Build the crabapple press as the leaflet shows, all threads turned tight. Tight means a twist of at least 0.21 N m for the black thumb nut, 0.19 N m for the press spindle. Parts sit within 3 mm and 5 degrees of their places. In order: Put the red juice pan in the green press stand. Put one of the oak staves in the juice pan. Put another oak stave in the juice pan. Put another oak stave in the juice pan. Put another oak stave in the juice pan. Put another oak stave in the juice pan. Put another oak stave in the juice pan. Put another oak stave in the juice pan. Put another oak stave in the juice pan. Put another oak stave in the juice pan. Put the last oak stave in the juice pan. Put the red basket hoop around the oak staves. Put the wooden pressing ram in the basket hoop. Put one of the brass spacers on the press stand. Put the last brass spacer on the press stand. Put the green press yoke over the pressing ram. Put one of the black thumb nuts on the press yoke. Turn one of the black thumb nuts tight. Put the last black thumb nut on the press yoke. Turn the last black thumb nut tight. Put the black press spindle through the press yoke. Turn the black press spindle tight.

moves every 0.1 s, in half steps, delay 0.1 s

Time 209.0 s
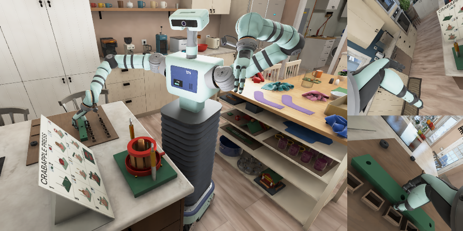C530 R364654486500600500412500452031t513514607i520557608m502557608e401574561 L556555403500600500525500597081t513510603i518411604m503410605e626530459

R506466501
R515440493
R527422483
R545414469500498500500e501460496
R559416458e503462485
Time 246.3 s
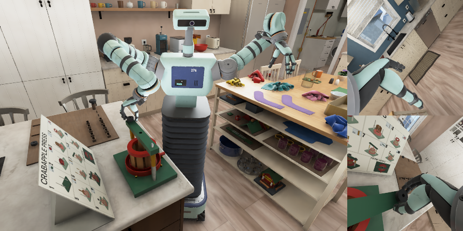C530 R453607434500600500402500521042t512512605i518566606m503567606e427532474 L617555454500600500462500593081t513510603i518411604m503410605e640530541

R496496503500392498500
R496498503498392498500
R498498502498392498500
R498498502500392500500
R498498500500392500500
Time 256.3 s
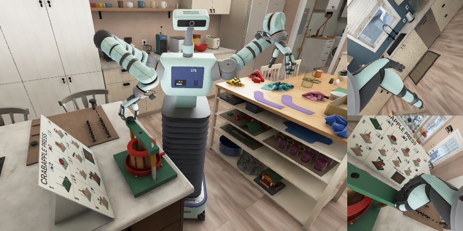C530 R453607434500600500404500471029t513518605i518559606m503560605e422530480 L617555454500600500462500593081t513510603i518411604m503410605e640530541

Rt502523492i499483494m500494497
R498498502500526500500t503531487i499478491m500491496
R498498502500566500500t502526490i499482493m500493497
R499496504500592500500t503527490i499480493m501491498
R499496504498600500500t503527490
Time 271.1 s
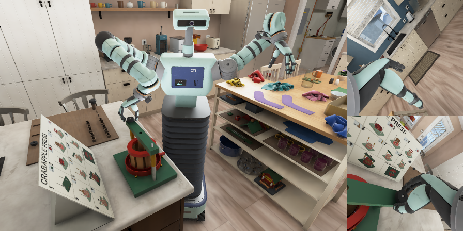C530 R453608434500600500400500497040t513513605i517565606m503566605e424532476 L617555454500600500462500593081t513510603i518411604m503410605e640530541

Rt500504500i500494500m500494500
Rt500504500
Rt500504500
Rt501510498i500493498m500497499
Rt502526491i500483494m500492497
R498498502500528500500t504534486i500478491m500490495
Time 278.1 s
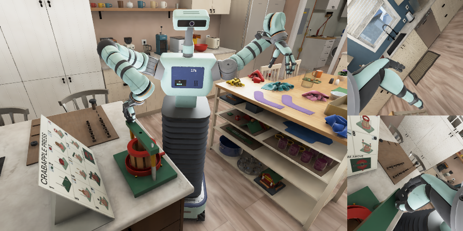C530 R453608434500600500431499572027t513519604i518560605m503559605e427539470 L617555454500600500462500593081t513510603i518411604m503410605e640531541

Rt503527491i499484495m500493497
Rt505540481i499474490m501488495
R498498502500508500500t504532487i499480493m501491497
R496498503500542500500t505534484i498478491m501490496
R496498503498576498500t506537480i496475489m500488494
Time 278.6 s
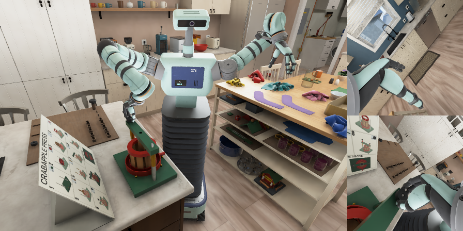C530 R453608434499600501433499574022t512523604i520557605m504556605e427539470 L617555454500600500462500593081t513510603i518411604m503410605e640531541

R496500503498590500500t507537481i498475490m500488495
R497500505500592500500
R496498503500592500500t509535482i492479491
R496498503500592500500t511530486i492483493m500490496
R497500505500592498500t512525490i493485494m500493497
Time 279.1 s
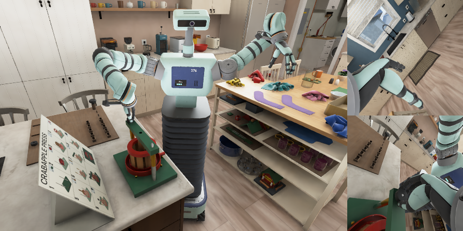C530 R453608433499600500506500600020t507524603i524555604m504557604e419549471 L617555454499600500462500593081t513510603i518411604m503410605e640531541

R499500504500592498500t511519493i495488496m500494498e447530541
R499500504500594500500t511521493
R499500504500594500500
R501500504500592500500t511528489i498483494m501492498
R500498502500584498500t513534485i498479492m501490497
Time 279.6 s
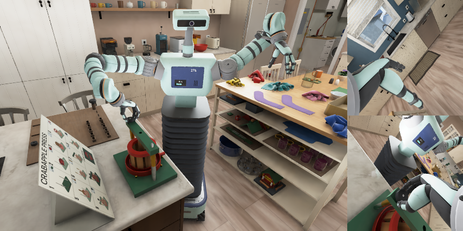C530 R453608434499600500580500560023t509522604i519557605m503557604e405556482 L617555454500600500462500593081t513510603i518411604m503410605e640530541

R500498502500552498500t514537482i498477491m501489496
Rt516537481i497477490m500488495
Rt518535482
Rt519534483i497479491
R500498498498512500500t519533484i501480493m501490496
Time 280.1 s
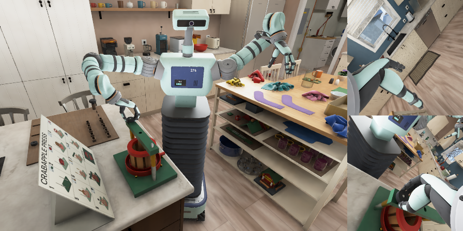C530 R453608434500600501597500525022t505522603i516557604m503557604e400557490 L616555454500600500462500593081t513510603i518411604m503410605e640530540

R500498498498542500500t520532485i501482494m501491497
R500498500500562500500t520530486m501492497
R500498502500544500500t520529487
R501498504500518500500t520527489m501494498
Rt518525489i499482494m501498499
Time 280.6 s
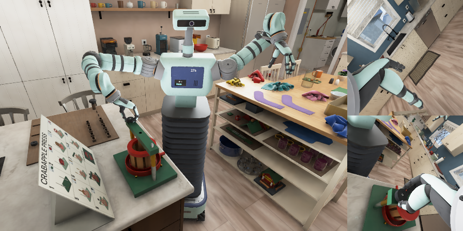C530 R453608433500600500600500495020t508524603i517558605m503554603e397557496 L616555454500600500462500593081t513510603i518411604m503410605e640530540

Rm500499500
Rt512518494i500487496
Rt504505499i500496499m500499500
Rt500499500i501500500m500500499
Ri500501500m500501500
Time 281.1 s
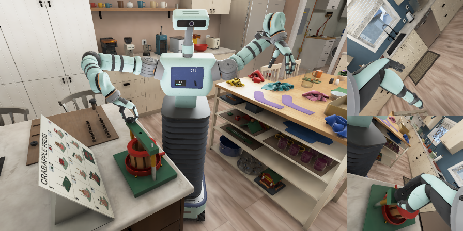C530 R452608433500600500600500493021t509523603i517559605m503554604e396557497 L616555453500600500462500593081t513510603i518411604m503410605e640530541

Rt502499500i500502500m500502500
Rt502499500i500502500m500502500
Rt503494500i500506500m500506500
Rt504489500i500509500m501512500
Rt504490501i500506500m501514501
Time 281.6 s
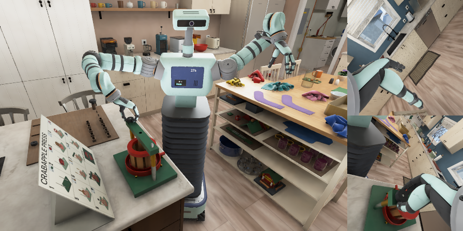C530 R453608434500600500600500492028t509519603i517562605m503558604e396557497 L616555454500600500462500593081t513510603i518411604m503410605e640530541

Rt502495501i501502500m501508501
Rt501499501m500502501
hold
Rm500498500
Rm500499500
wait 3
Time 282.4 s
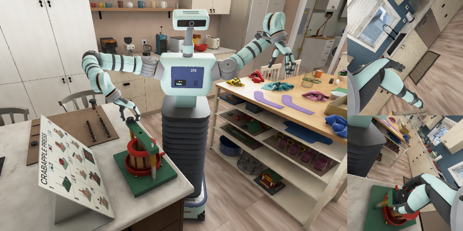C530 R453608433500600500600500493044t512511605i518568605m503568605e396557497 L617555454500600500462500593081t513510603i518411604m503410605e640530541

hold
R500498502
hold
R500498502
hold
R500498502
Rt500499500i500501500m500501500
R500486502t500498500i500502500m500502500
R500470502
R496456503500488502500
R491448504501468506500
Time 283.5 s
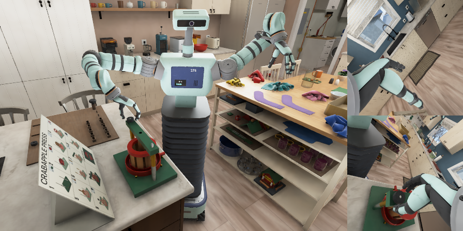C530 R453605433500600500600500493047t512510605i518569605m503569605e396556497 L616555454500600500462500593081t513510603i518411604m503410605e640530540

R471456506502450510500e520478474
R442470507503438514500
R419486511503436516500
R403502514503442514500
R395516518502450512500
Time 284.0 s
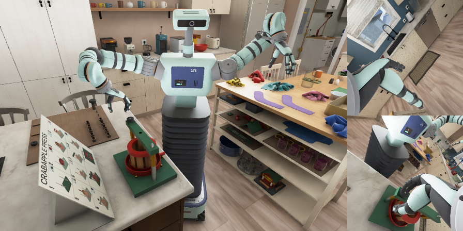C530 R438597435489599499590510543048t512509605i518569605m503570605e400551491 L617555454500600500462500593081t513510603i518411604m503410605e640531540

R395524518502454512500
R395528516502454512500
R397530515503450514500
R397530515503446514500
R397528515503446514500
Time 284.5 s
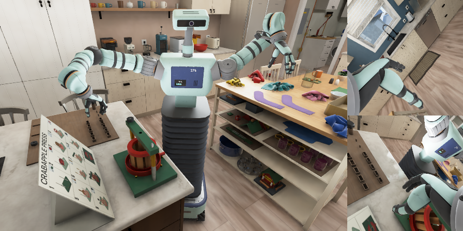C530 R409604438481598494561516578048t512509605i518569605m503570605e400550492 L616555454500600500462500593081t513510603i518411604m503410605e640531541

R397528515503446516500
R397530517501446516500
R397530517501446514500
R395530518503444514500
R395530516503444514500
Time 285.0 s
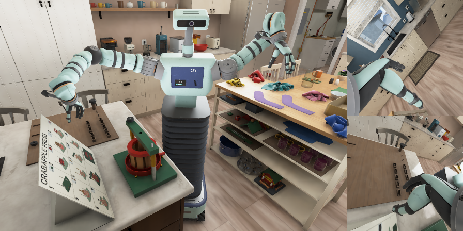C530 R384612441476596485519519596048t512509605i518569605m503570605e399550494 L617555454500600500462500593081t513510603i518411604m503410605e640531541

R395530516501446514500
R395530518501446514500
R395528518501446514500
R395528516501448514500
R397530515500452512500
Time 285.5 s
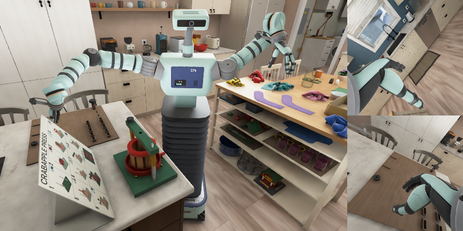C530 R356621444476594475467516593048t512509605i518569605m503570605e395554500 L616555454500600500462500593081t513510603i518411604m503410605e640531541

R397532515502454512500
R397536517500454512500e492522510
R401542516500448512500
R405548516501442514500
R423552514501440516500
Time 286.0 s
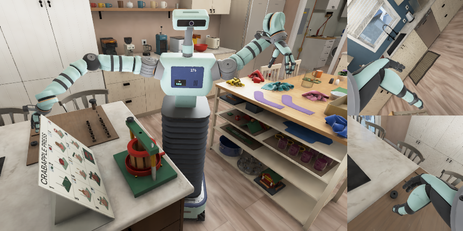C530 R329631447480592466429510569048t512509605i518569605m503570605e393561503 L616555454500600500462500593081t513510603i518411604m503410605e640530540

R447552512501442514500
R471544507500454510500
R489532504500472508500
R498518502499486504500
hold
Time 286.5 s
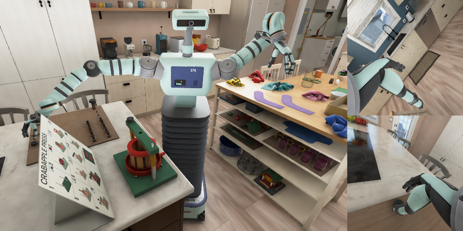C530 R316645449487591460405500531048t512509605i518569605m503570605e391570505 L616555454500600500462500593081t513510603i518411604m503410605e640530540

hold
hold
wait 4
R502494500
hold
R502496502
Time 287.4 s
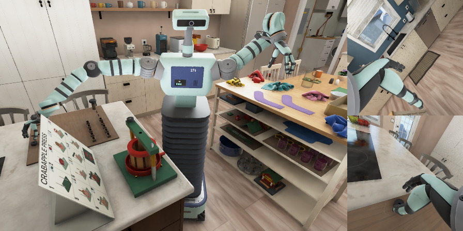C530 R316645449488591460405500530048t512509605i518569605m503570605e391571506 L616555454500600500462500593081t513510603i518411604m503410605e640530540

hold
R503498504
R505506503
R505516503
R505526503
R503532504
